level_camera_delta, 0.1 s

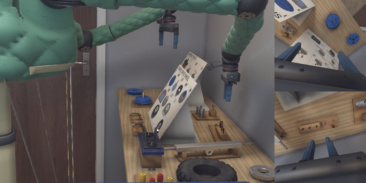R 412 422 1594, 0 100 0, 1 0 100, 32. L 174 248 2007, 0 100 0, -56 0 83, 110. Base. Camera 591, 1 25 97, 100 -3 0

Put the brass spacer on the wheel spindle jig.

R503535539500500499499 L500500500500500500500 B500500500
